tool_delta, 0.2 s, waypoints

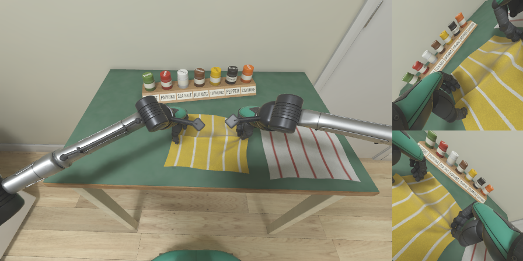R 148 449 353, 0 100 0, -15 0 99, 0, tips 17 37 123, 23 49 124, 7 46 125, -10 43 56, -22 42 51. L -54 475 376, 1 100 1, -27 1 -96, 50, tips 15 -14 124, 21 -79 125, 4 -79 125, -13 -80 122, -28 -81 109. Base. Head 0 44. Camera 498, 0 77 63, 100 0 0

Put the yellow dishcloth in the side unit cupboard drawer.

Rt501516494i498493497m498492495r500500500l500500500 L500500502500500500499t500499500i500500500m500500500r500500500l500500500 B500500500 E500501
